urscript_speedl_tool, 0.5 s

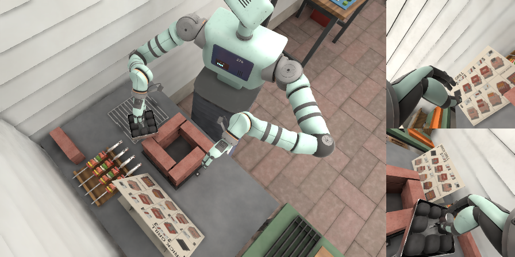R -171 1000 508, -1 100 0, -25 0 -97, 16, tips 13 26 104, 19 54 105, 6 55 105. L 110 929 290, -28 91 -32, 59 42 69, 24, tips 13 -21 105, 20 -57 105, 5 -57 106. Base. Camera 1295, 5 91 42, 100 -6 0

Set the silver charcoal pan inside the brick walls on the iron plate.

speedl(in_tool([0.214, 0.028, 0.001, 0.00, 0.00, -0.61]), a=5) # right
rq_move(252) # right
set_thumb([0.000, 0.000, 0.000]) # right
set_index([0.000, 0.000, 0.000]) # right
set_middle([0.000, 0.000, 0.000]) # right
speedl(in_tool([-0.001, 0.000, 0.000, 0.00, 0.00, 0.00]), a=5) # left
rq_move(180) # left
set_thumb([0.000, 0.000, 0.000]) # left
set_index([0.000, 0.000, 0.000]) # left
set_middle([0.000, 0.000, 0.000]) # left
set_base([0.000, 0.000, 0.000])
